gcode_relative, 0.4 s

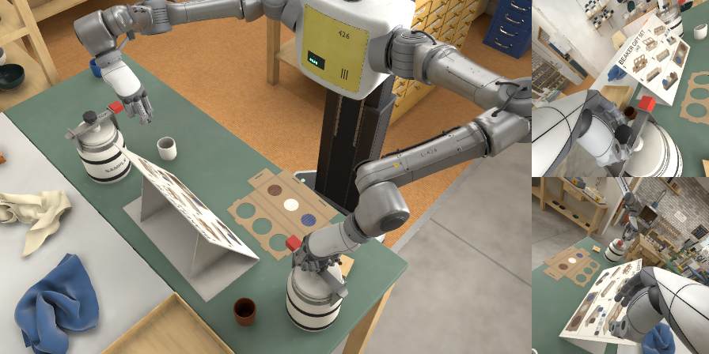R 650 -245 1184, 0 1 -100, 18 98 1, 35, tips 14 26 134, 25 77 136, 7 76 136, -11 43 71. L 654 361 1102, 0 1 -100, -75 66 1, 31, tips 14 -25 134, 27 -72 136, 7 -72 135, -11 -47 60. Base. Camera 1134 614 2046, -48 -42 -77, -65 76 0

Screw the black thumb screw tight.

T1 G91 G1 X0.3 Y0.7 Z0.0 A0.0 B0.0 C0.0 S34.6
T2 G91 G1 X-1.0 Y-0.1 Z-0.3 A0.0 B-0.1 C-42.7 S16.5
T2 M100 (thumb) 0.2 0.9 0.4
T2 M100 (index) -0.2 1.3 -0.8
